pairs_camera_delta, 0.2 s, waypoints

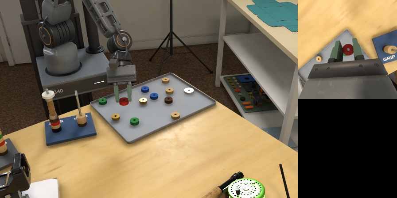R -84 -3 1098, 8 99 -13, -100 8 -4, 29. Base. Camera 729, -4 -84 -55

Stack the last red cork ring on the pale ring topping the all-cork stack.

position x=-43 y=-29 z=-14 rotation rx=+0.5 ry=+7.4 rz=+5.0 grip=-6 | base forward=+0 left=+0 turn_left=+0.0
